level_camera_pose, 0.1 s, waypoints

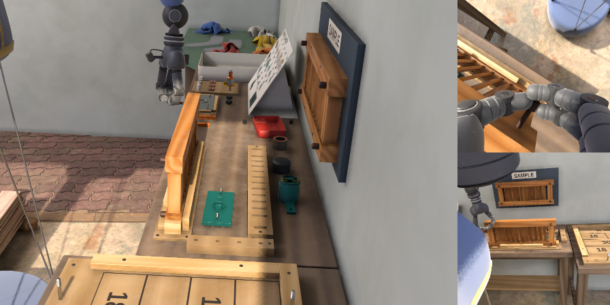R -157 540 1549, -4 99 -16, -44 12 89, 0, tips 0 -13 159, 15 0 156, -15 13 161. Base. Camera 698, 2 41 91, 100 -4 0
R461635637496599484456512589000t500500500i500500500m500500500 B500500500

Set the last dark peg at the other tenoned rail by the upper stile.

R463635637496599484455513589000t500512493i500497498m500484491
